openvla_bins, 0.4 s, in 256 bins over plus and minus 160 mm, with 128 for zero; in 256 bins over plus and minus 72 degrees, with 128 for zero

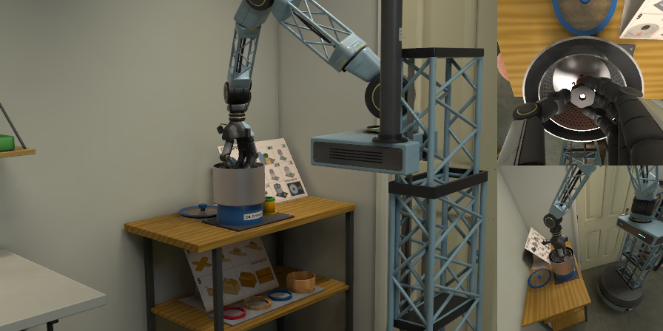R -39 11 2344, 1 99 16, 74 -12 66, 39, tips 0 -28 176, 30 13 176, 0 35 179, -30 16 175. Camera 569, -2 -99 -15

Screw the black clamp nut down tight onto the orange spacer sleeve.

128 128 127 128 110 125 39 128 128 128 128 128 128 128 128 128 128 128 128
